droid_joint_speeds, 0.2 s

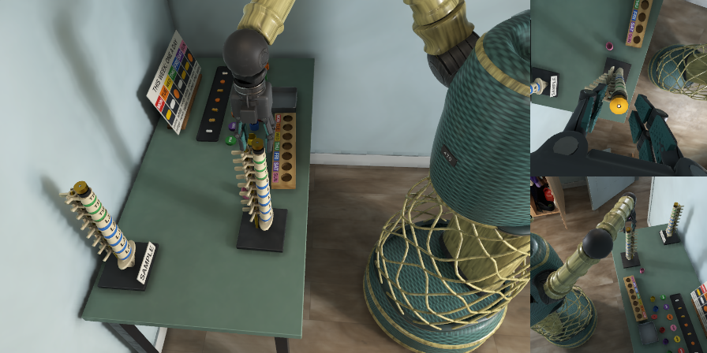R joints 152 21 35 106 -36 -66 157, 674 -103 398, -1 0 -100, -91 42 0, 49. Torso joints 567. Base. Camera 800 554 1063, -13 -63 -77, -96 28 -7

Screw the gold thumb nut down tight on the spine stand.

[0.08, 0.03, 0.10, -0.11, 0.05, -0.22, -0.01, 0.57, 0.005, 0.000, 0.000, 0.00]
